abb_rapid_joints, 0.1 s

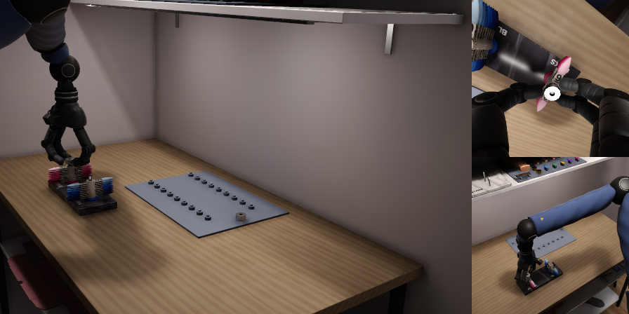R joints -25 127 26 116 -70 27 58, 628 -478 77, 0 0 -100, 18 98 0, 24, tips 0 -24 158, 15 22 160, -15 23 160. Torso joints 415. Base. Camera -592 -1293 534, 92 26 -29, 28 -96 3
MoveAbsJ [-25.5,127.1,25.9,116.5,-70.0,26.7,58.5], vmax, fine, tool0;
g_MoveTo 24.0;
Set_thumb [0.0,-23.9,158.5];
Set_index [15.2,22.4,160.1];
Set_middle [-15.2,22.7,159.6];
Set_torso [415.1];
Set_base [0.0,0.0,0.0];

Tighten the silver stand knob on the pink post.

MoveAbsJ [-24.7,128.1,24.3,116.4,-68.5,27.3,33.7], vmax, fine, tool0;
g_MoveTo 23.6;
Set_index [15.2,21.9,160.0];
Set_middle [-15.2,22.1,159.5];
